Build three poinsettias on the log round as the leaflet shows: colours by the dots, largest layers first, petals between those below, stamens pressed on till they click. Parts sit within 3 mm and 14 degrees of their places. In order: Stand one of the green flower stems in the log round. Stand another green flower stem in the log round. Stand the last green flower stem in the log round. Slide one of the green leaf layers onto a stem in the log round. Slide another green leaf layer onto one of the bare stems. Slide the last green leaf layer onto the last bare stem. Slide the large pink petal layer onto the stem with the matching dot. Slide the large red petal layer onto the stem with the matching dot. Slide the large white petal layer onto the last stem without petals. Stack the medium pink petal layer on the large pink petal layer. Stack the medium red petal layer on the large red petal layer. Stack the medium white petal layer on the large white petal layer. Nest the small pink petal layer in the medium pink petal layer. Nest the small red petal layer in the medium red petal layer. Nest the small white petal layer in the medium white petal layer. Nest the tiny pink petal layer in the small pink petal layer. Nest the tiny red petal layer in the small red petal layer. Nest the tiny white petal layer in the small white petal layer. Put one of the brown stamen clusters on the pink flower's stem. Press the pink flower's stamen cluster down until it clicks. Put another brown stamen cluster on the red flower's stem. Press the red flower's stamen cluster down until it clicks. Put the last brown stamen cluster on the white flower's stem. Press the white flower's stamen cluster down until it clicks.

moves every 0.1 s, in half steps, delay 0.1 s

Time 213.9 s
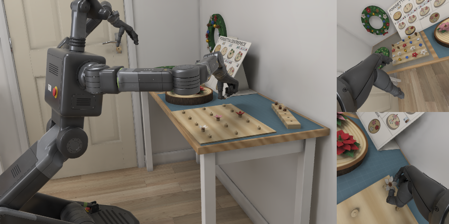C517 R557611646500600500570500571015t517526606i517568608m506544568r490541561l478541555e509566556 L436557760500600500415500447096t515512623i521394624m504394625r487393622l472396602e354557750

R459476529499506498500i500497499e504482520
R442466543497508499500r500501499e506474531
R424458558497512499500e507470542
R415456565497514499500l500500499
R410458568496514497500m500500499
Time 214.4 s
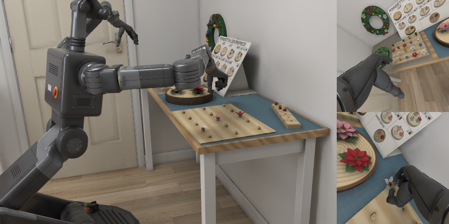C517 R543604657501600499575500566015t517526606i517568608m506544567r490541560l478541554e511561564 L436557760500600500415499447096t515512623i521394624m504394625r487393622l472396602e354557750

R408462569498512496500
R406474570498514496500r500500499e500472582
R404484571496518497500e495472594
R404488574496518497500e489474604
R404490571496516497500e483480605
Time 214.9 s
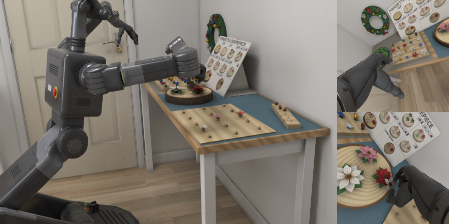C517 R523599673503600496582500557015t517526606i517568608m506544567r490541559l478541554e511556579 L436557760500600500415500447096t515512623i521394624m504394625r487393622l472396602e354557750

R412490564496512497500e477480599
R423490556496510497500
R443492541
R462496526500504500500
R483496511
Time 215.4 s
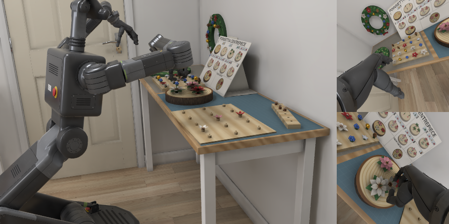C517 R505597688505600493587499549015t517526606i517568608m506544567r490541559l478541554e506551602 L436557761500600500415500447096t515512623i521394624m504394625r487393622l472396602e354557750

hold
hold
R498498496
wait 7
R501498497
hold
hold
hold
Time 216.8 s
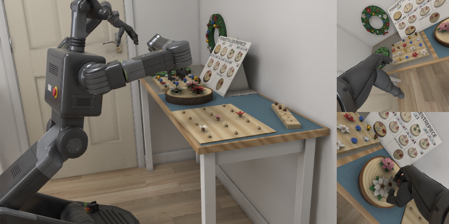C517 R504597688504600493587500549015t517526606i517568608m506544567r490541559l478541554e505551603 L436557761500600500415500447096t515512623i521394624m504394625r487393622l472396602e354557750

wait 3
R496506497
R495514498501500497500
R496520500
R496520500
R497518499
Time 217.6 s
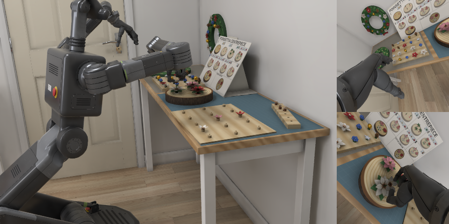C517 R503600689505600494587498549015t517526606i517568608m506544567r490541559l478541554e505553604 L436557761500600500415500447096t515512623i521394624m504394625r487393622l472396602e354557750

R497514499
R499510498
R499508498
hold
hold
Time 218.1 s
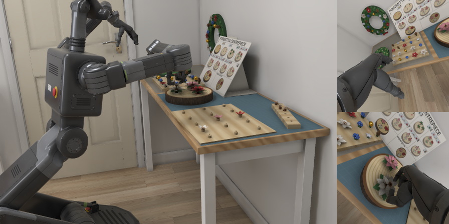C517 R503603689505600494587498549015t517526606i517568608m506544567r490541559l478541554e506555604 L436557761500600500415500447096t515512623i521394624m504394625r487393622l472396602e354557750

hold
R500506496
R500514496
R501516497
R499512498t500502500
Rt500501500i500499500
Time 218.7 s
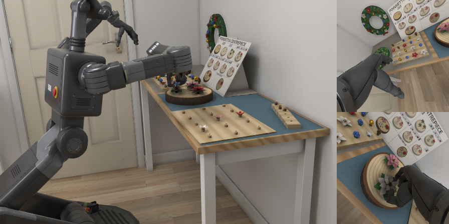C517 R503606689505600494587499549014t517526606i517568608m506544567r490541559l478541554e506556604 L436557760500600500415500447096t515512623i521394624m504394625r487393622l472396602e354557750

Rt500499500i500501500
Rt500498500i500502500
Rt500497500i500503500
Rt499496500i499504500m500500502r500500501l500500501
Rt500496500m500500504r500500503l501499503
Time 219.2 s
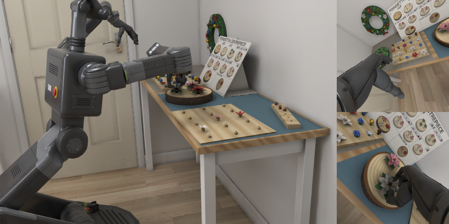C517 R503607689505600494587498549017t517525607i517570608m506544567r490541559l478541554e506557604 L436557760500600500415500447096t515512623i521394624m504394625r487393622l472396602e354557750

Rm500500506r500500504l501498503
Rm500500505l501499503
Rr500500502l500499502
Rm500500502r500500502l500500502
Rr500500502
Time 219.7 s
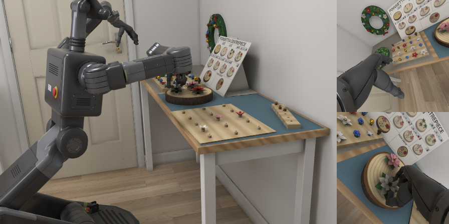C517 R503607689505600494587498549022t517521607i516573608m506543574r490541565l478539559e506557604 L436557761500600500415500447096t515512623i521394624m504394625r487393622l472396602e354557750

Rl500500501
Rr500499501
R501494497r500499501
R501490497l501500501
R500478496
R502468492
R511470474e505480477
